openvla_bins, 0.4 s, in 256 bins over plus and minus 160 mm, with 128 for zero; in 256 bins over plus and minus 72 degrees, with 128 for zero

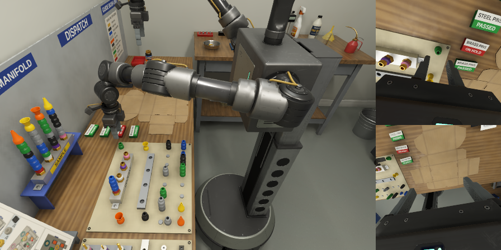R -222 -410 984, -2 76 65, -4 -65 76, 110. L -311 34 922, -2 76 65, 1 -65 76, 39. Base. Camera 726, 2 -76 -65

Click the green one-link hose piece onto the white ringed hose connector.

128 128 128 128 128 128 255 127 153 149 128 128 128 90 128 128 128
